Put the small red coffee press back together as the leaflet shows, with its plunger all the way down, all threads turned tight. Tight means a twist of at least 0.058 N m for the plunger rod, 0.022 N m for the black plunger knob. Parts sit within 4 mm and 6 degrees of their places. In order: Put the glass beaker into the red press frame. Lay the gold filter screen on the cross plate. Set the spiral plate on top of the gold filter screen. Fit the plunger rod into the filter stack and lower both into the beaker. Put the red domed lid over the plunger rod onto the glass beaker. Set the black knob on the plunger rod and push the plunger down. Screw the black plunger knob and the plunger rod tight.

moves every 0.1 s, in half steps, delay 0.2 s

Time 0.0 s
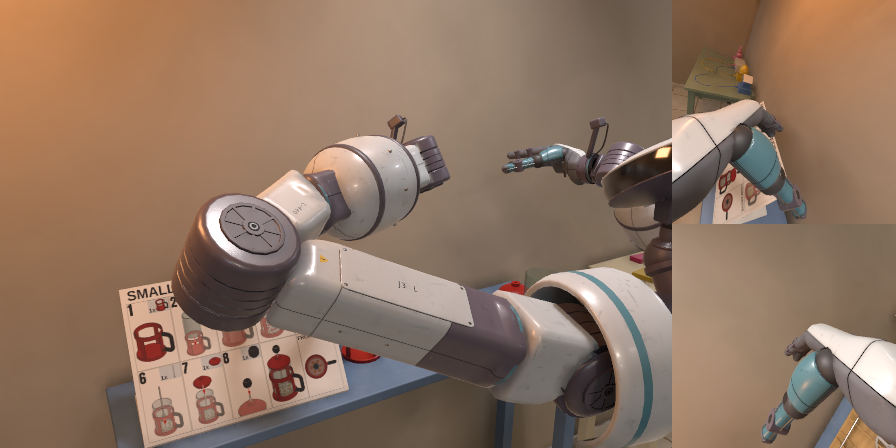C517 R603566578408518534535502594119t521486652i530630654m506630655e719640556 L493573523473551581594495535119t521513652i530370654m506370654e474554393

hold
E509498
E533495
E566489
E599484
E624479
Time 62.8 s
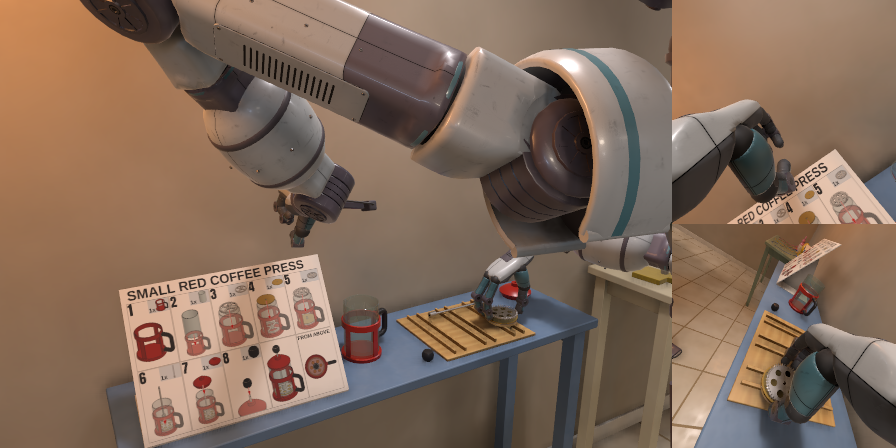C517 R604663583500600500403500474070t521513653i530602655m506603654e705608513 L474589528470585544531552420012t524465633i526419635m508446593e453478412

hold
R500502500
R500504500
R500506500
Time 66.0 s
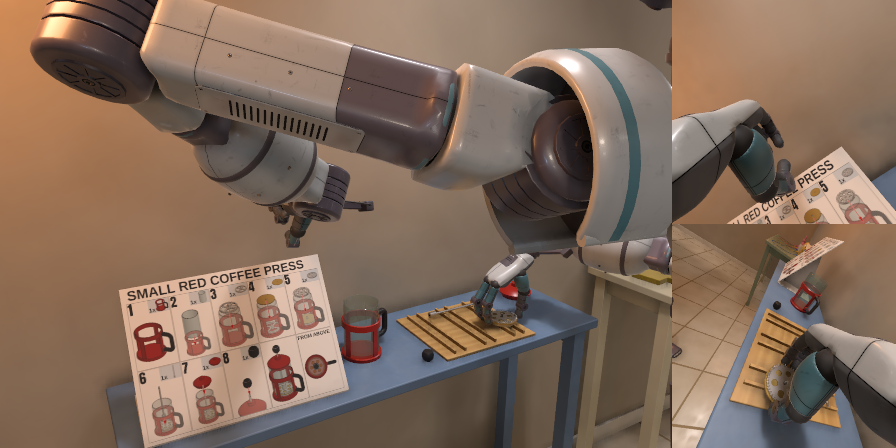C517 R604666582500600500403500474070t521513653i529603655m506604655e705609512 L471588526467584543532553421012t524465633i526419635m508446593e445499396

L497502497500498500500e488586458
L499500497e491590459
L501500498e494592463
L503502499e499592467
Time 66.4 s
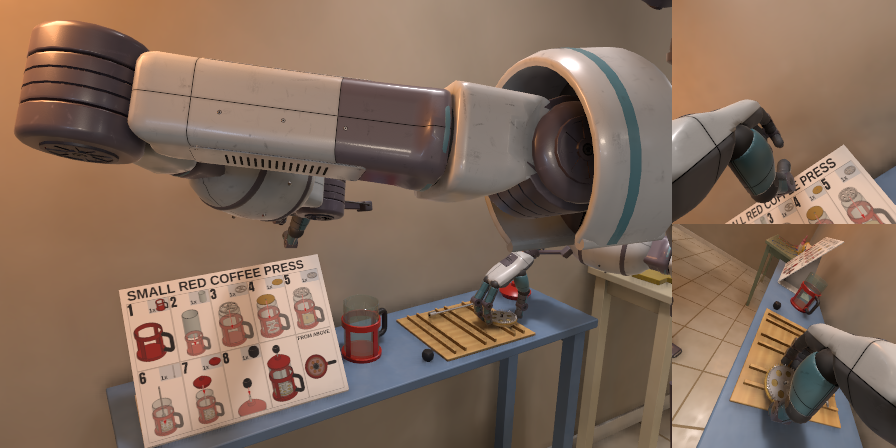C517 R604666582500600500403500474070t521513653i529602655m506604655e705609512 L471588525467584542533553422012t524465633i526419635m508446593e442517387

L504502500e501590472
L506500502500502500500e505588474
L507502503e508586482
L507502503500502500500e510584482
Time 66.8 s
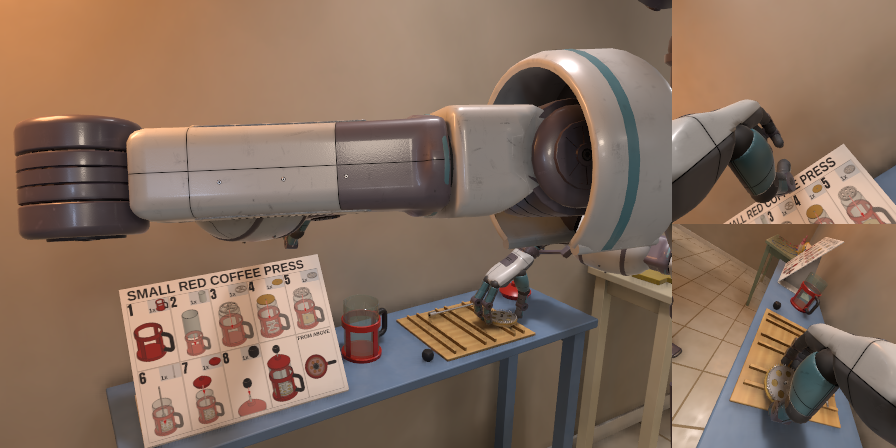C517 R604666582500600500403500474070t521513653i529602655m506604655e705609512 L471588525467584542533553422012t524465633i526419635m508446593e442535381

Rt502510500i500493499 L507502503501502498500e513580486
L507502503501502498500e512568488
L507502503500504500500e514562493
L509498504e512556497
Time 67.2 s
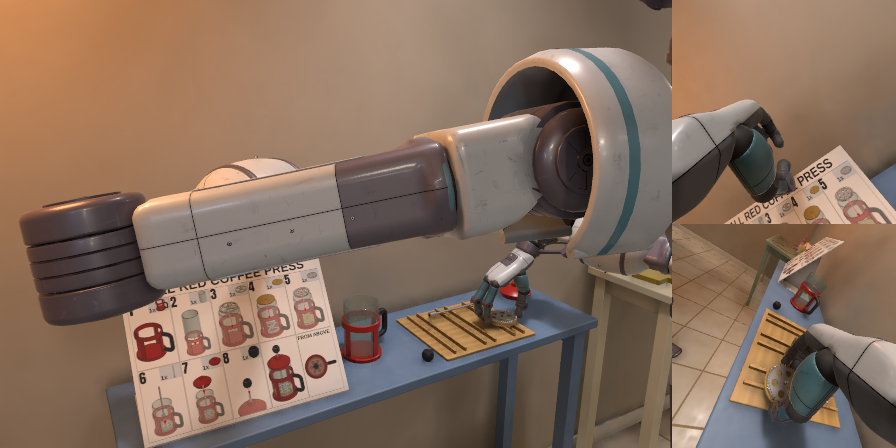C517 R604666582500600500403500474070t522513653i529602655m506604655e705609512 L473589526468585543533552421012t524465633i526419635m508446593e445552378

L507500503501502498500e512548497
L505502504e509536499
L503498503500502500500e507528499
L504500502e506520501
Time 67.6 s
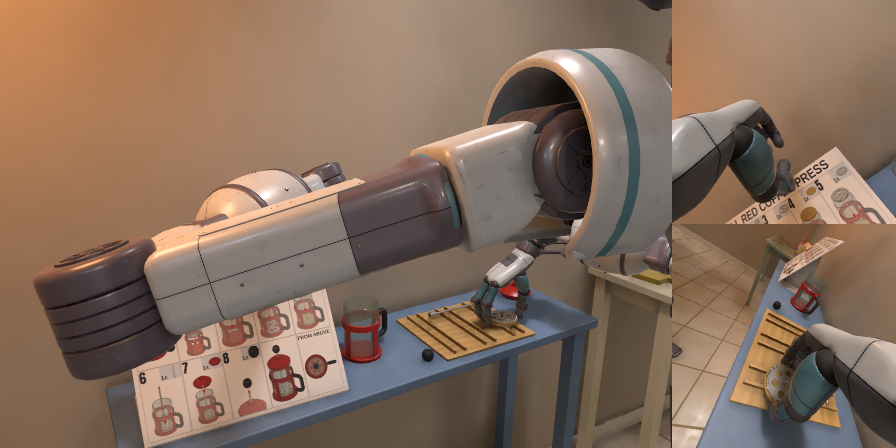C517 R604666582500600500403500474070t522513653i530602654m506603655e705609512 L475589526470585543531552420012t524465633i526419635m508446593e447561378

L502500501
hold
hold
hold
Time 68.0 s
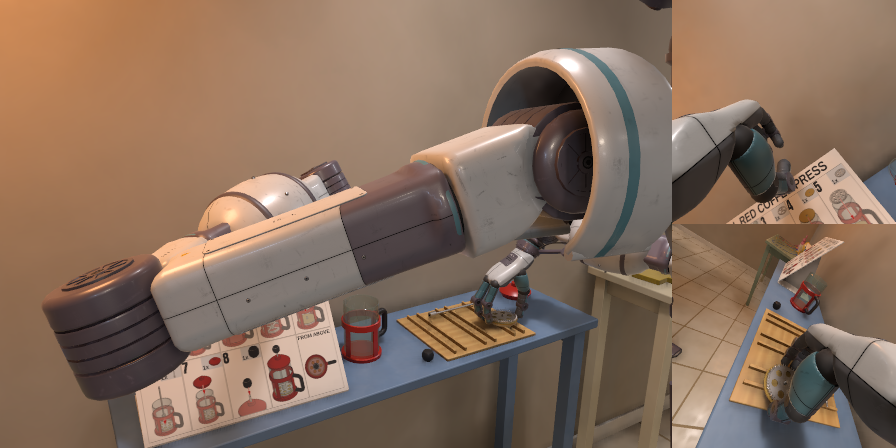C517 R604665582500600500403500474070t522513653i530602654m506603655e705609512 L475588527469585544530552420012t524465633i526419635m508446593e448564378

hold
Rt500506500i500497500m500498500 L517510512499500497500
R500498500t500501500i500499500m500499500 L533520525498500495500
R499490502t500499500i500501500m500501500 L545530537496500494500
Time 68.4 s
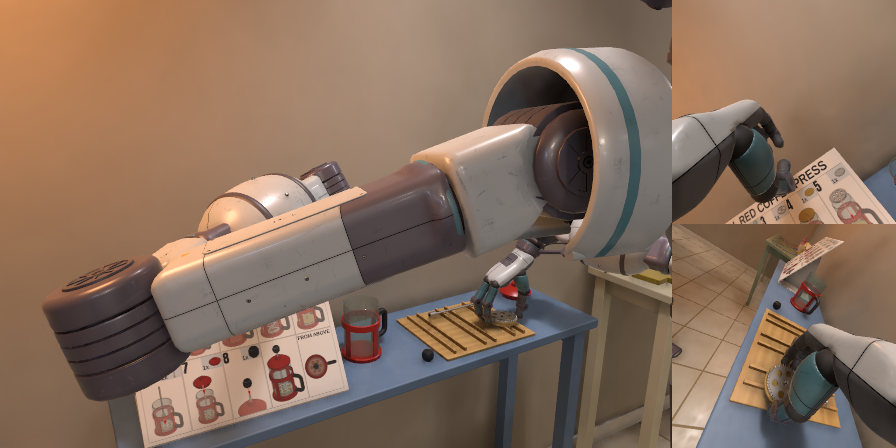C517 R604666582500600500403500474070t522513653i530602654m506603655e705609512 L475589527470585543531552420012t524465633i526419635m508446593e448566379

R501478503 L554536542494500493500
R503468503t500499500i500501500m500502500 L565540547492500492500
R511460505502502501500t500499500i500501500 L574546551491500492500
R525464513507508499500t500497500i500503500m500503500 L579548555491500490500
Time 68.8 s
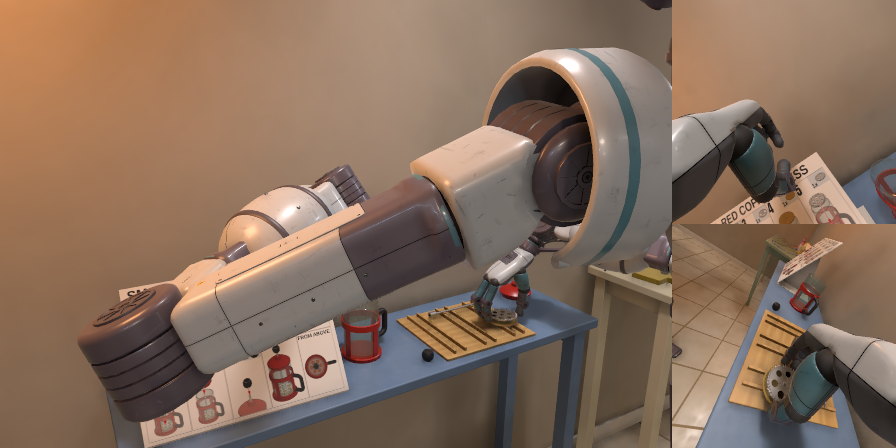C517 R604663582500600500403500474073t522511653i530603654m506605655e706607513 L486596534474588540533547418012t524465633i526419635m508446593e454585394

R544480523513516499500t500494500i500507500m500506500 L580550558493500491500e554584593
R557496531520522500500t500498500i500504500m500503500 L580550558493500491500
R562500533522524499500t499496500i500505500m500505500 L579550555491500490500
R562500533522524499500t499498500i500502500m500502500 L579548555491500490500
